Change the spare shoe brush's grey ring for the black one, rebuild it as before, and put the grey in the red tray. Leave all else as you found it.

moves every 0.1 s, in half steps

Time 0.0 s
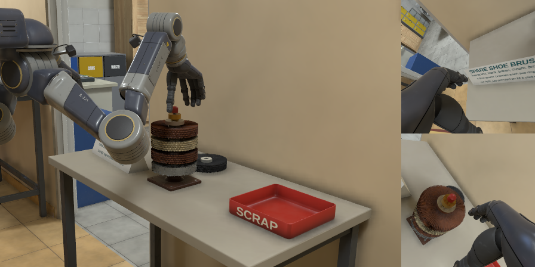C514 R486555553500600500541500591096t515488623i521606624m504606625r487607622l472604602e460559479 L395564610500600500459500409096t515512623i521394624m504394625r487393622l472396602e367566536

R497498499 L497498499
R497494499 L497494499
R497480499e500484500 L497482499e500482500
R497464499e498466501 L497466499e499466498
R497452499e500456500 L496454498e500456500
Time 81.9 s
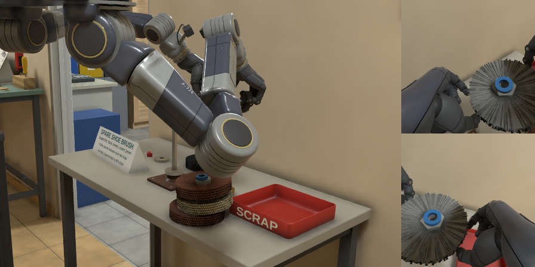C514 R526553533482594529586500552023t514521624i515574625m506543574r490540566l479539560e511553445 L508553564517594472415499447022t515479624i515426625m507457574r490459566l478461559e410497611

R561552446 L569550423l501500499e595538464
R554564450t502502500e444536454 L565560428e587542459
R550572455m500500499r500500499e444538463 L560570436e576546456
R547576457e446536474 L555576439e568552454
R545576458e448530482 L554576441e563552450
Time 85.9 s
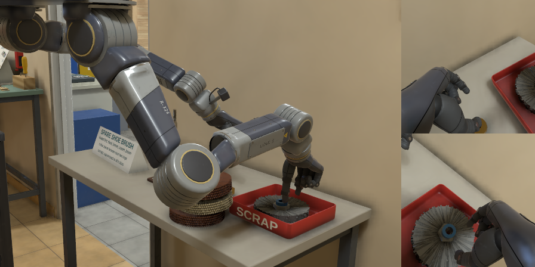C514 R557601513490599507561500579031t515515624i515578625m506543574r490540566l479539559e494564431 L525589557517596478420500440030t515485624i515422625m506457574r490460566l479461559e436518596

R475486533488474484500 L450440573506500506500e447454549
R474490531492478486500 L451440575505500504500e444450546
R480492525493482488500e516494504 L449442576505498504500
R487496514496488493500 L446446575506498506500
L444448576507498505500
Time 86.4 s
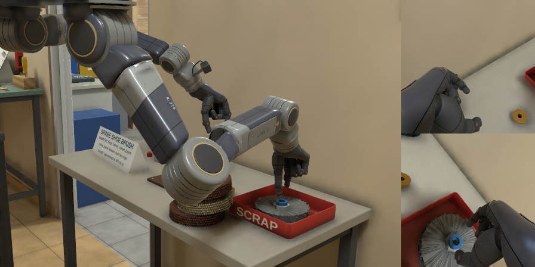C514 R553599518500600500547500588031t515515624i515578625m506543574r490540566l479539559e497561432 L513574576513598483421500439030t515485624i515422625m506457574r490460566l479461559e419504608

R497500499 L436462574507498505500
R497498499 L430470575505500504500e422468524
L425486573506500506500e421474520
L420500569506498506500e423484514
L417512564506498506500e421490511
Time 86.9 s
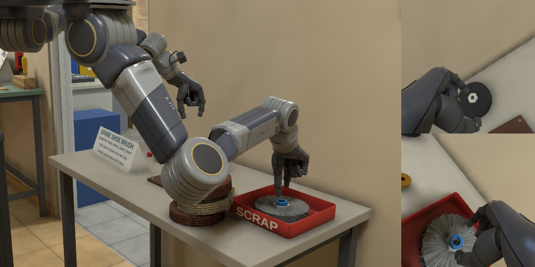C514 R552599518500600500547500588031t515515624i515578625m506543574r490540566l479539559e497562432 L491569598508599489422500437030t515485624i515422625m506457574r490460566l479461559e397497614

L416522562507498505500e421492506
L416528558507498505500e423496503
L416530555506498506500e424504500
L417530557506498506500e428502495
L417530557505498504500e428498491
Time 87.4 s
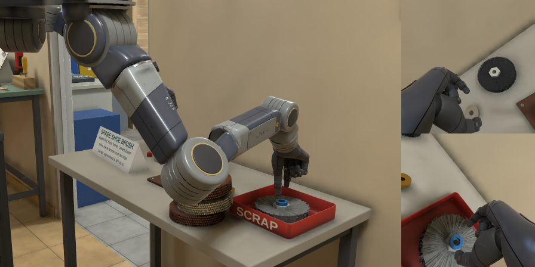C514 R552599518500600500547500588031t515515624i515578625m506543574r490540566l479539559e497562432 L468577614504600495423500436030t515485624i515422625m506457574r490460566l479461559e376496615

L416530558506498503500e432498486
L418530554507498505500e441498486
L433524543506500506500
L451516531
L472510516501500502500
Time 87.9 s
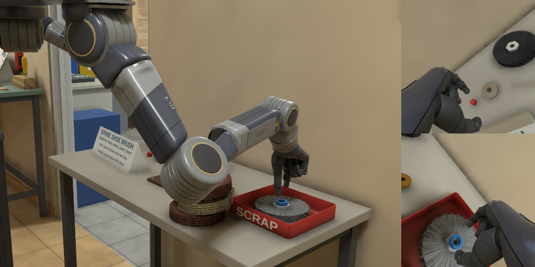C514 R552599519500600500547500588031t515515624i515578625m506543574r490540566l479539559e497562432 L450584626500600499423500436030t515485624i515422625m506457574r490460566l479461559e360495611

L491502505
hold
hold
R500516496t500505500i500496500
R499534494
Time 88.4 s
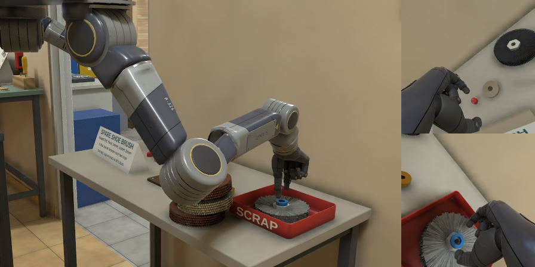C514 R553602518500600500547500588027t515518624i515576625m506543574r490540566l479539559e497562432 L450584627500600500423500436030t515485624i515422625m506457574r490460566l479461559e360495611

R499540494t500505500i500496500
R498536497t500504500i500496500
R499522498
Rt500503500i500497500
Rt500503500i500497500
Rt500503500i500502500
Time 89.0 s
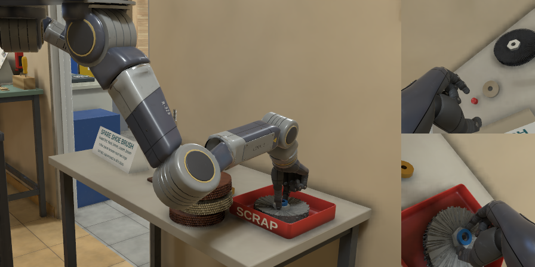C514 R553608518500600500547500588019t516524624i515571625m507543574r490540566l479539559e494565433 L450584627500600500424500436030t515485624i515422625m506457574r490460566l479461559e360495611

Rt500503500
Rt500499500i500501500
Rt500503499i500495500m500500499
Rt500507498i501491499m500500497r500500497l500501498
Rt500506499l501500497
R499496498m500500497l501500497
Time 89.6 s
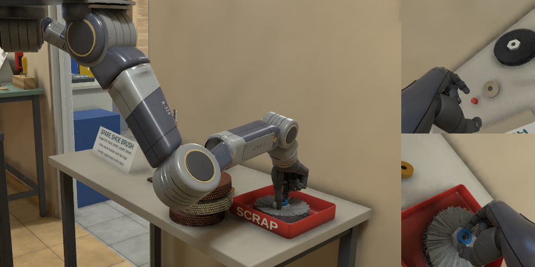C514 R553608518500600500547500588013t515528623i516569625m507543572r490540563l479540558e494565433 L450584627500600500424500436030t515485624i515422625m506457574r490460566l479461559e360495611

R499486498t500504499i500495499m500500497r500500497l501500498
R499472498t500506499i500494499m500500497l500500498
R497464499t500508499i500493499m500500497r500500497l500500498
R497468499t501509498i501492498m500500497r499500497l500500498
R499480498t501509498i501491498m500500497l500501498
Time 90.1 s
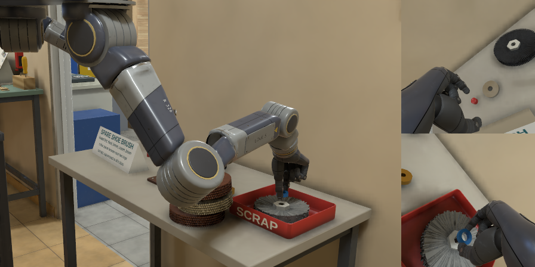C514 R552602518500600500547500588012t515529624i515568625m507543568r491540560l479539554e496563433 L450584627500600500424500436030t515485624i515422625m506457574r490460566l479461559e360495611

R499492498t501510498i502490498m500500497r500501498l500501498
Rm500501498r500501498
Ri501490498m500501498l500501498
R497498502
R489490520m500501499r500501499l500501499e514494508
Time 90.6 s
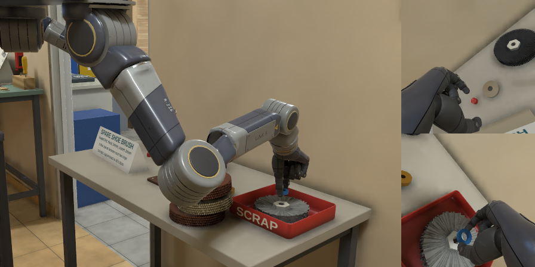C514 R552600518500600500547500588012t515529624i515567625m507544564r490541557l478541551e496563433 L450584627500600500424500436030t515485624i515422625m506457574r490460566l479461559e360495611

R478482545500498500500e524490518
R467480567500496500500e532490535
R458480584500496500500r499502499e532492548
R455484590500496500500e533492557
R456490592502496499500e530490561
